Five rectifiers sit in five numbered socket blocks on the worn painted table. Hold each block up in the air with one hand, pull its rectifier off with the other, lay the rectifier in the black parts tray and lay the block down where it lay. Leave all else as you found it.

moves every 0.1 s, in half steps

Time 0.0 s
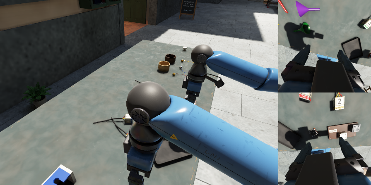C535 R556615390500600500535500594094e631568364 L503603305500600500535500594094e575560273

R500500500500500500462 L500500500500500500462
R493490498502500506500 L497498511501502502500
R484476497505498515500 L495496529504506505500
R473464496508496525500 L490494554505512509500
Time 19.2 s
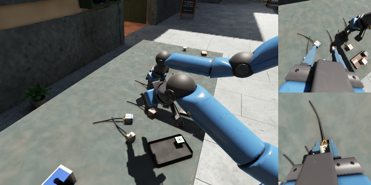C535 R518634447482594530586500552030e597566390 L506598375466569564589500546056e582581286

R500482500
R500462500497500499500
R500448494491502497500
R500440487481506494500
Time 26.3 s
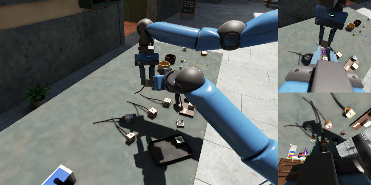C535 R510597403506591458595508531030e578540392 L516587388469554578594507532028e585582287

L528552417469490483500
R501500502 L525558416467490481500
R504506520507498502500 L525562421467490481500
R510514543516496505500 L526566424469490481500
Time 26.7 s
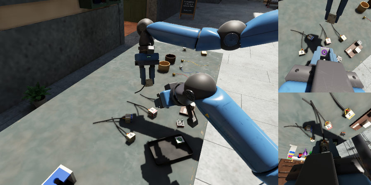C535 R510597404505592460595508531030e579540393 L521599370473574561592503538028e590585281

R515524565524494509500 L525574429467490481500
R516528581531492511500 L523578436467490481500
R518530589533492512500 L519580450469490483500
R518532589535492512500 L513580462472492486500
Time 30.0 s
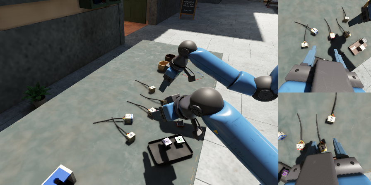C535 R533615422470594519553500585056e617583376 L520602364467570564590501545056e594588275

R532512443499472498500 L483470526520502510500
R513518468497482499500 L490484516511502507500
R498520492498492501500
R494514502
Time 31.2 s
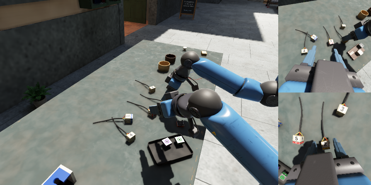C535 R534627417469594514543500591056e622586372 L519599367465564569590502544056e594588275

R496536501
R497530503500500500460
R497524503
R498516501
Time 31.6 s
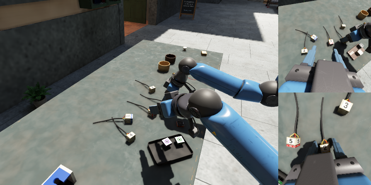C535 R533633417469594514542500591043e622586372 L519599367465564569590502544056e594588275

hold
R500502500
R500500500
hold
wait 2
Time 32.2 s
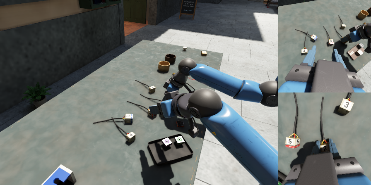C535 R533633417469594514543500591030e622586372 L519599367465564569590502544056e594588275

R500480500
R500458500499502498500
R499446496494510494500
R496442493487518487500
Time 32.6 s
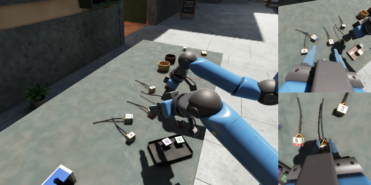C535 R533625417473595513547502588030e620585373 L519599367465564569590502544056e594588275

R487438487482524485500
R479436480480526483500
R468440473479526481500
R460448469479526481500 L500498500502500499500
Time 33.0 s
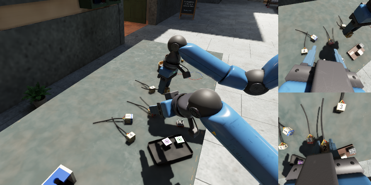C535 R528611412487599502564507576030e607577378 L519599367465564569590502544056e594588275

R455456464480526483500 L495490510507500502500
R449462460480528483500 L488482521513502506500
R447468458480528483500 L481476531518502511500
R445472459480526483500 L476470537523502513500
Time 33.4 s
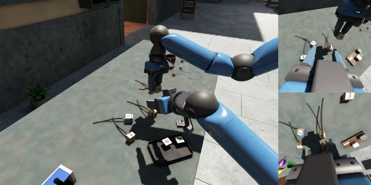C535 R516604403499599488580508560030e591564381 L515595372463554576590502543056e593588276

R442474458480526483500 L478468541526504515500
R445472459482526485500 L478468541526502515500
R455476464486522488500 L478474536523502513500
R466482473487516492500 L483480531520502510500
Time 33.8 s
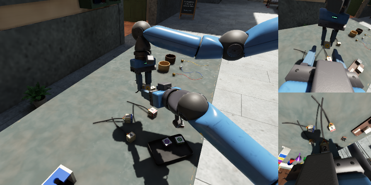C535 R505599395507597475590504544030e577545383 L510589381460535585591504541056e591587278

R482490485492510494500 L487486525513502506500
L492494520
L497498509
hold
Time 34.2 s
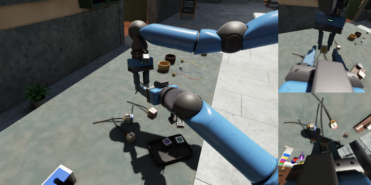C535 R504598394508596473591504541030e574539384 L508588384460531586591504541056e589586280

hold
hold
L497508509
L492516520
L490516522
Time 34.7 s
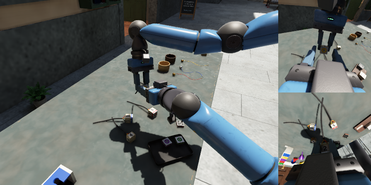C535 R504598394508596473591504541030e574539384 L508589386460531586591504541056e588585281

L492516520500500500460
L492512515
L495508510
hold
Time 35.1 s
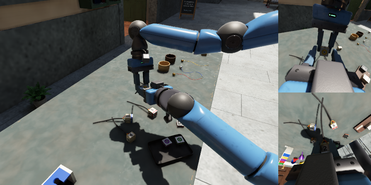C535 R504598394508596473591504541030e574539384 L506592390460531586591504541045e586584284

hold
hold
hold
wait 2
L510494497497494503500
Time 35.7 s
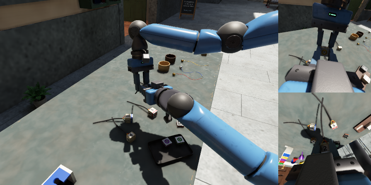C535 R504598394508596473591504541030e574539384 L506593390460531586591504541028e586583284

L515490495496490506500
L503490491501504497500
R495502504503502503500 L491492486505518490500
R495502504503502501500 L499492492501504497500
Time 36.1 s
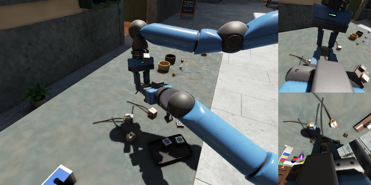C535 R504597393508596472591504541030e574539384 L506592389463532587592502538028e585583284

L515494499497486509500
R501502508503500501500 L507492496499496503500
R500502506501498504500 L494492489505516490500
R497502505503502501500 L502492493501504497500
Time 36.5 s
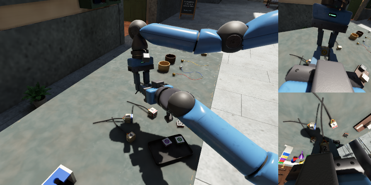C535 R504597393508596472591505542030e574539384 L506591389463533587592502538028e585583284

R500504506504504499500 L514496498497484509500
R500502506503500501500 L504494494501496502500
R497500505502496506500 L492492490506516492500
R497500505503500501500 L502492493502504499500
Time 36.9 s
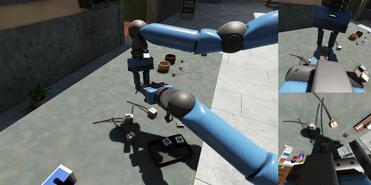C535 R504597393508596472591505542030e574539384 L506591389463532587592502538028e585583283

R502504506503506497500 L514496498495486510500
R500504506503502501500 L506494494499498503500
R497502505500494506500 L492492490503516491500
R497502505503500501500 L502492493501504497500
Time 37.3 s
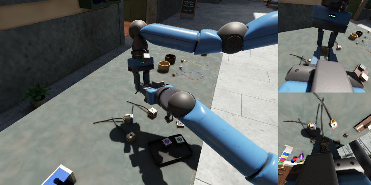C535 R504597393507596472590506542030e575539384 L506591388463533587592502538028e585583283

R500504506504508494500 L514494498497484509500
R500502506502502499500 L506494494499496503500
R497500505501494508500 L492490488505518490500
L499488484504512492500
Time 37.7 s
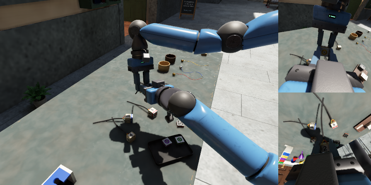C535 R504597393507596472590506542030e575539384 L506591388464533587593501538028e585583283

R500504506504502499500 L510486484497492505500
R503502503 L511490490
hold
hold
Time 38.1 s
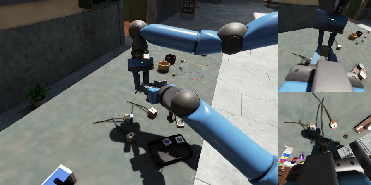C535 R504598394508596473591504542030e575540384 L508589386460533585591504541028e588585281

hold
L500500500
hold
L506496492497500499500
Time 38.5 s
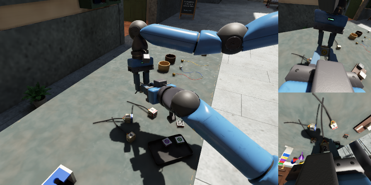C535 R504598394508596473591504542030e575540384 L508589386460533586591504541028e588585281

L514494479495498497500
L525502460487498494500
L537516444477498487500
L544530433471496482500
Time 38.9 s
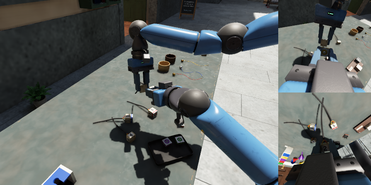C535 R504598394508596473591504542030e575540384 L513590378462544581591503542028e591587278

L545538431469496483500
R506502506503498501500 L547542432467496483500
R520508517506490506500 L547542432467496481500
R536516526512484511500 L547546432467496481500
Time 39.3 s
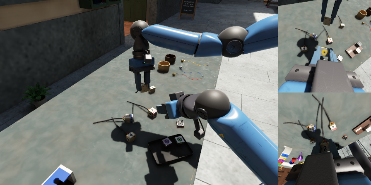C535 R505599396506597476589505545030e577545383 L523599362466567566590501544028e597590273

R547522535515478514500 L546550435467498481500
R553524540518476515500 L545556439469498481500
R555524539519474515500 L540562443469496481500
R552524538519474515500 L535570451467496483500
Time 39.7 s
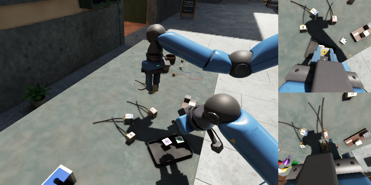C535 R517604404498599489579508561030e590563381 L532611349475585547589500546028e601591269

R550528538518476515500 L526574462470496485500
R548534537518476515500 L517568474474498485500
R545538536519474515500 L510558486479498488500
R540544531519474515500 L504544494487498494500
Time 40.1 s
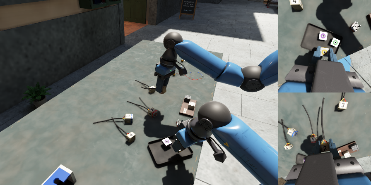C535 R527611412487599502564507576030e605576379 L536626342484594529588500548028e600591270

R531552526518476515500 L503530497
R524556522518476515500 L501518497500500500510
R515560514520476517500 L500508500500500500508
R509558508515480514500 L500500500
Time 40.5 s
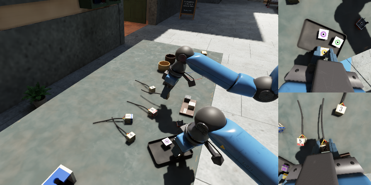C535 R533624417474596512548502588030e618584374 L537631342485595527587500549035e600591270

R504548505509488510500
R501536502506494504500
R500528500
R500518500500500500516
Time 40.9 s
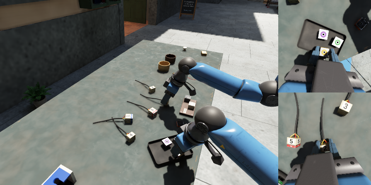C535 R533633418469594515543500591030e622586372 L537631342485595527587500549036e600591270

hold
hold
hold
L500500500
hold
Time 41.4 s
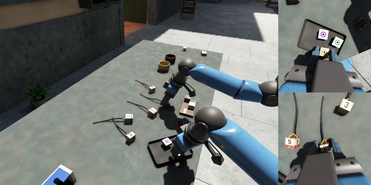C535 R533634418469594515543500590046e622586372 L537631342485595527587500549036e600591270

hold
hold
R501482497 L501484497
R503462497500500500510 L501466497500500500520
R504442492500506500500 L501452497505500503500
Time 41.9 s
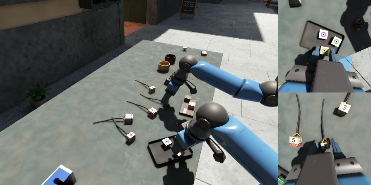C535 R534628417469594515543500590046e622586372 L537626342485595528587500549036e600590271

R499430485500514500500 L499444496509500508500
R479434463500522500500 L491438499517500513500
R460450441500526500500 L480436502522500516500
R448472431500528500500 L470434505525500519500
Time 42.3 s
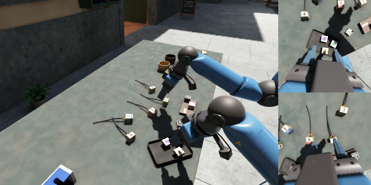C535 R528615408472594520558500581056e617585370 L534612342475588540587502549056e602591268

R442494431500526500500 L463436508527500519500
R447506441500522500500 L459440509527500519500
R455510458500518500500 L457444510525500519500
R470514480500512500500 L465456509519500515500
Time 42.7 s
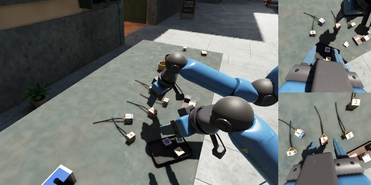C535 R517617396476594525571499571056e608581366 L525599344464574556587505550056e602591266

R485518499 L475470506514500510500
R496512506498502501500 L487484504
hold
hold
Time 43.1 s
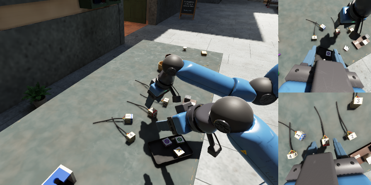C535 R516619397476594524572500569056e606579366 L522596345462571559587505550056e601591266

hold
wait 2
L500502500
R500500500
hold
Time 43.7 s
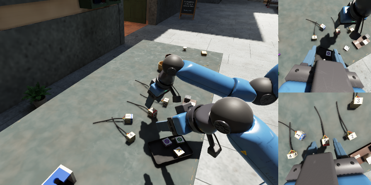C535 R516619397476594524572500570056e606580366 L522597345461571559587505550056e601591266

hold
R499516503
R497534505
R496542506
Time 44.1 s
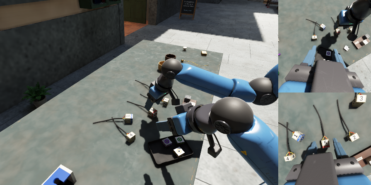C535 R515624398476594524572500570056e607580367 L522597345461571559587505550056e601591266

R496542506
R497536505
R497530503500498500460
R497522503
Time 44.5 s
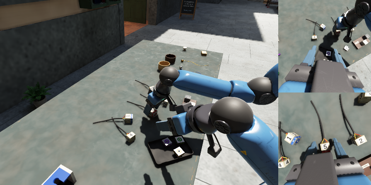C535 R514632399476594524571500570056e606579367 L522597345461571559587505550056e601591266

R499514503
R500506500
R500502500
hold
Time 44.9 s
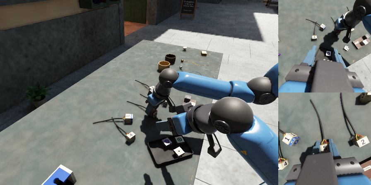C535 R514633399476594524571500570030e606579367 L522597345461571559587505550056e601591266

hold
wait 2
R500482500
R500464500
R501452496492502496500
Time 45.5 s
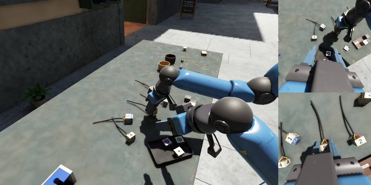C535 R514630399476594524571500570030e606579367 L522597345462571559587505550056e601591266

R501446489484506490500
R498438480478508484500
R493436471473508481500
R486438458471508482500
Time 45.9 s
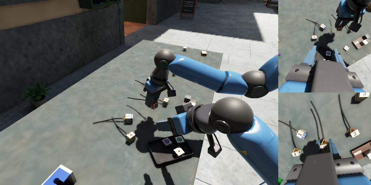C535 R514617395487599510575504566030e598573370 L522597345461571559587505550056e601591266

R483444449471508482500 L500498500503500501500
R481452441471506482500 L492492502506500504500
R479456435471506482500 L483482506509500508500
R478462432473508481500 L473472513514500512500
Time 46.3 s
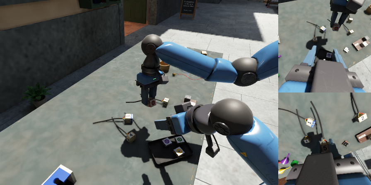C535 R509606382500599488579507561030e586562372 L521595345459567562586506550056e601591266

R475468430473508481500 L464468518519500515500
R473472431472508484500 L460466519521498514500
R474472433472508486500 L463466521521500514500
R481476447477506488500 L467474521519500513500
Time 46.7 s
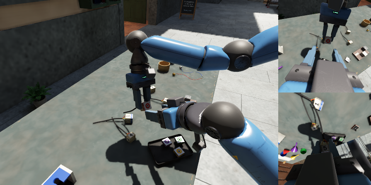C535 R503600367512594468584508554030e575547371 L512588350453552571586507551056e599591267

R488480462484504490500 L475482519514500512500
R496490480 L482490516509500508500
R498496494 L490496514
L497500509
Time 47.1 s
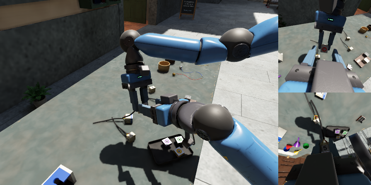C535 R502597361515591461585508552030e572541371 L508586354450544575585508552056e597590268

hold
hold
hold
L496508506
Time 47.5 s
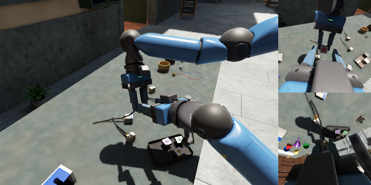C535 R502597362515591461585508552030e572540371 L507586354450544574585509552056e597590268

L490518514
L487520517
L488518516500500500460
L491514511
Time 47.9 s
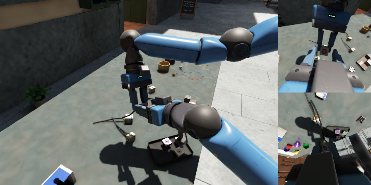C535 R502597362515591461585508552030e572540371 L505590358450544575585508552056e596590270

L494510506
hold
L501500502
hold
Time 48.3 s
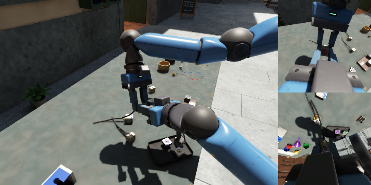C535 R502597362515591461585509552030e572540371 L504591359450544575585508552028e595590270

hold
hold
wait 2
L510494499497494505500
L516490499496490508500
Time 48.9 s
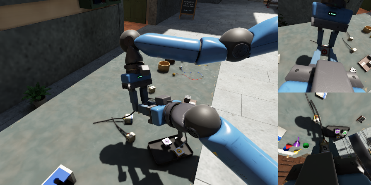C535 R502597361516591461584509553030e572541371 L505591358447545572583511555028e596590270

R499500503500502500500 L504490494501504497500
L492490488506516487500
L500492494503504497500
R499506504502500499500 L513496502495486512500
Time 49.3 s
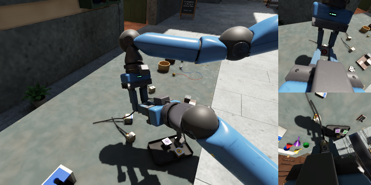C535 R502597361516590460585508553030e571540371 L504591358450545574585509553028e595589270

R500504506503500501500 L508494498499496503500
R499500504501500504500 L494488489507514489500
R497502503503502501500 L502492493504504499500
R499506504504504499500 L513496502495486512500
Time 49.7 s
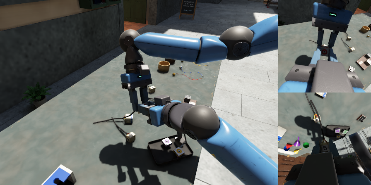C535 R502597361516590460585508552030e571539371 L505590358449545573584509553028e595590270

R500504506503500501500 L505494496499496503500
R497500503500496506500 L494490489507514489500
R497502503501500502500 L503492495501504497500
R500504506505506496500 L513496502495486510500
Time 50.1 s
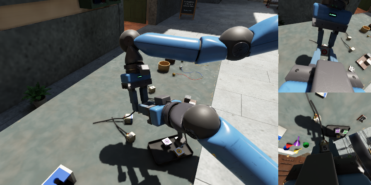C535 R502597361516590460585508552030e571540371 L505590357449545573584509553028e595590270

R500502506503502501500 L506492498499498503500
R497502503498496507500 L494490489507514489500
R497502503501500502500 L502492493503504497500
R499504504504506494500 L513496502495486512500
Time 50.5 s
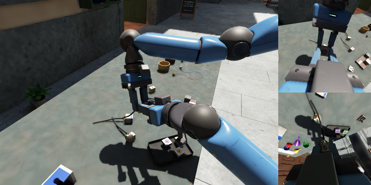C535 R502597361516590460585508552030e571540371 L505590357450545574585509552028e595590270

R499504504502502499500 L505494496499496504500
R499500503499496509500 L494488487506514487500
R497500503502498506500 L499484485504510492500
R500504506504502499500 L511484488497494505500
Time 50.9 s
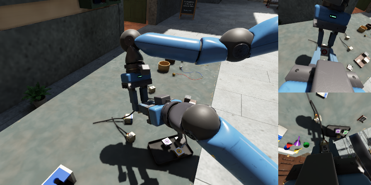C535 R501597361515591460585509553030e572541371 L505588356453546575586507550028e594589270

R502504506 L512486492
hold
hold
hold
